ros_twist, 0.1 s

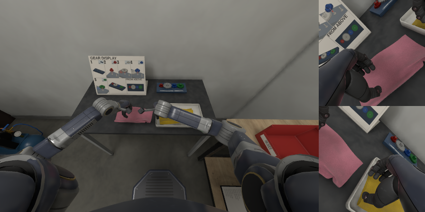R 491 16 74, -2 2 -100, 99 11 -1, 40, tips 15 20 124, 21 74 126, 4 74 125, -13 75 122, -28 77 109. L 500 209 74, -1 -2 -100, -97 23 1, 40, tips 15 -20 124, 21 -74 125, 4 -74 125, -13 -75 121, -28 -77 109. Base. Head 0 53. Camera 108 1 668, 60 0 -80, 0 -100 0

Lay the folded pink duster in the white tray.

right_twist: {linear: {x: -0.041, y: 0.190, z: -0.005}, angular: {x: -0.05, y: -0.09, z: 0.02}}
right_gripper: {position: 0.040}
right_thumb: {thumb_x: 0.000, thumb_y: 0.000, thumb_z: 0.000}
right_index: {index_x: 0.000, index_y: 0.000, index_z: 0.000}
right_middle: {middle_x: 0.000, middle_y: 0.000, middle_z: 0.000}
right_ring: {ring_x: 0.000, ring_y: 0.000, ring_z: 0.000}
right_little: {little_x: 0.000, little_y: 0.000, little_z: 0.000}
left_twist: {linear: {x: -0.034, y: 0.188, z: -0.008}, angular: {x: 0.03, y: -0.13, z: 0.02}}
left_gripper: {position: 0.040}
left_thumb: {thumb_x: 0.000, thumb_y: 0.000, thumb_z: 0.000}
left_index: {index_x: 0.000, index_y: 0.000, index_z: 0.000}
left_middle: {middle_x: 0.000, middle_y: 0.000, middle_z: 0.000}
left_ring: {ring_x: 0.000, ring_y: 0.000, ring_z: 0.000}
left_little: {little_x: 0.000, little_y: 0.000, little_z: 0.000}
cmd_vel: {linear: {x: 0.000, y: 0.000}, angular: {z: 0.00}}
head: {pan: 0.00, tilt: 0.00}
